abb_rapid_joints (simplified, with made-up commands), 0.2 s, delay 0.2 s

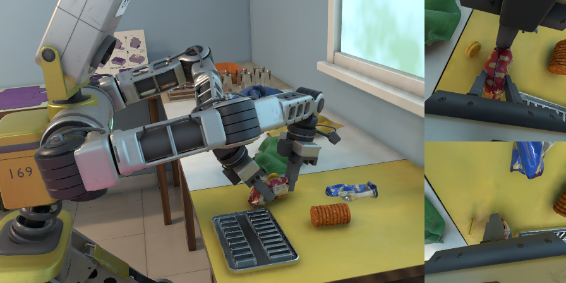R joints 98 -2 -109 47 -63 94 35, 508 -14 27, -24 -5 -97, 17 -99 1, 0. L joints 104 5 -110 105 67 -81 114, 444 -24 25, 55 9 -83, 15 -99 -1, 38. Torso joints 239. Base. Camera 194 -941 514, 13 93 -35, 98 -17 -7
T_ROB_R: MoveAbsJ [97.5,-1.6,-108.9,46.7,-63.3,93.5,35.5], v10, fine, tool0;
T_ROB_R: g_MoveTo 0.0;
T_ROB_L: MoveAbsJ [104.4,4.7,-109.8,105.5,66.9,-80.5,113.6], v10, fine, tool0;
T_ROB_L: g_MoveTo 37.6;
Set_torso [238.5];
Set_base [0.0,0.0,0.0];

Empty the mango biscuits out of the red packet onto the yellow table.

T_ROB_R: MoveAbsJ [95.7,-5.7,-108.9,37.9,-62.9,96.2,31.1], v200, fine, tool0;
T_ROB_R: g_MoveTo 1.9;
T_ROB_L: MoveAbsJ [104.4,4.9,-110.1,105.2,65.4,-80.1,113.8], v30, fine, tool0;
T_ROB_L: g_MoveTo 33.6;
